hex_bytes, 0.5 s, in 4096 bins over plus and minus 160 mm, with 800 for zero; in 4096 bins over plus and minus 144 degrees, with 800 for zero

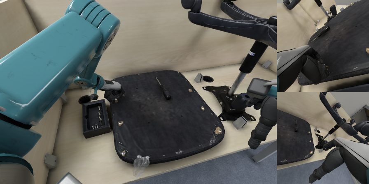R 253 250 174, 0 100 0, 51 0 86, 96, tips 15 -12 123, 21 106 124, 4 106 125. L -114 509 484, 5 100 2, -82 5 -56, 0, tips 18 -35 106, 19 -56 108, 7 -44 65. Camera 595, 0 69 73, 100 0 0

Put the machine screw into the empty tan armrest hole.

8008008008008008000008008008008008008008008008008187F37CA8008057FFFFF800800800800800800800800800
